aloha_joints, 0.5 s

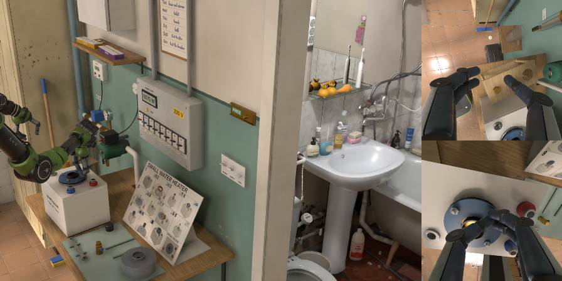R joints -23 27 72 37 -87 108, 580 58 237, 0 -1 -100, 11 -99 1, 0, tips 0 -4 142, 12 2 144, -12 7 145. L joints 33 6 111 37 -75 121, 549 440 322, 31 14 -94, 87 -44 22, 42, tips 0 30 146, 12 -28 146, -12 -29 147. Torso joints 841. Base. Camera -408 -1610 1207, 68 62 -40, 67 -74 1
[0.574, 0.106, 1.938, 0.643, -1.315, 2.105, 0.33, 0.000, 0.030, 0.146, 0.012, -0.028, 0.146, -0.012, -0.029, 0.147, -0.394, 0.469, 1.261, 0.654, -1.517, 1.886, 0.00, 0.000, -0.004, 0.142, 0.012, 0.002, 0.144, -0.012, 0.007, 0.145, 0.841, 0.000, 0.000, 0.000]

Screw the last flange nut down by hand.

[0.572, 0.107, 1.938, 0.641, -1.315, 2.107, 0.33, 0.000, 0.030, 0.145, 0.012, -0.029, 0.146, -0.012, -0.029, 0.147, -0.475, 0.335, 1.461, 0.178, -1.116, 2.868, 0.00, 0.000, -0.003, 0.141, 0.012, 0.003, 0.144, -0.012, 0.004, 0.144, 0.841, 0.000, 0.000, -0.001]
